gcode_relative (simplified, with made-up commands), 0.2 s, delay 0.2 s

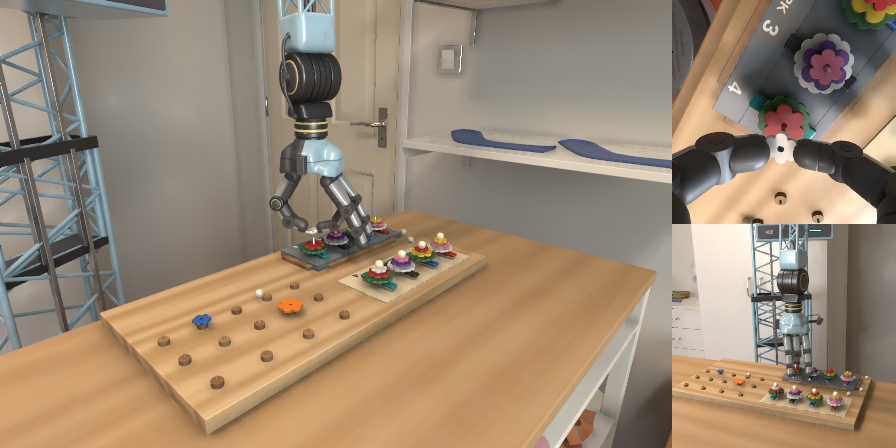R 611 -3 85, 0 0 -100, 100 5 0, 16, tips 0 -23 158, 30 100 174, 0 17 159, -30 101 174. Camera 895 -757 373, -28 90 -32, 95 30 -1

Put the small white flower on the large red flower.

G91 G1 X0.0 Y0.0 Z0.0 A0.0 B0.0 C0.0 S1.1
